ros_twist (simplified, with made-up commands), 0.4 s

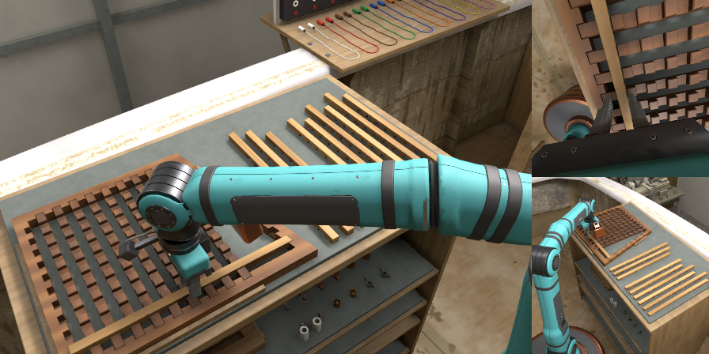R 393 544 59, 0 0 -100, 97 25 0, 28. Camera -143 564 788, 70 -22 -67, -32 -95 -2

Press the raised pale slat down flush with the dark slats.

twist: {linear: {x: -0.025, y: -0.007, z: -0.014}, angular: {x: 0.00, y: 0.00, z: 0.00}}
gripper: {position: 0.028}
